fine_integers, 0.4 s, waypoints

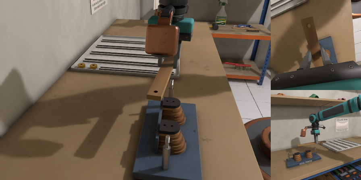R 617 311 945, 0 -1 -100, -100 10 0, 31. Camera 589 957 1213, 16 -86 -48, -98 -18 1
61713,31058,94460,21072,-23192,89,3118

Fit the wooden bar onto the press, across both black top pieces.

60053,41245,92953,22411,-21958,-12,2001
